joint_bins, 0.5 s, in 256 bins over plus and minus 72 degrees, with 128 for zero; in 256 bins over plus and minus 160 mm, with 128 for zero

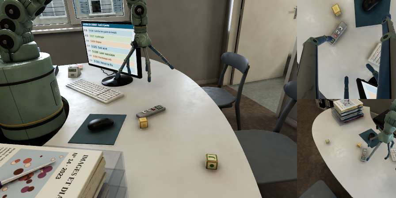R joints 12 17 -1 16 2 22 -108, 560 -101 896, 0 0 -100, -12 99 0, 148, tips 0 -83 192, 138 -45 165, 46 64 192, -46 64 192, -138 -45 165. Torso joints 121. Camera 360 -1006 1205, 22 88 -43, 96 -26 -4

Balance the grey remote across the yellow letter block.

135 132 133 123 121 131 98 155 128 139 128 128 128 128 119 116 128 137 116 128 128 128 128 128
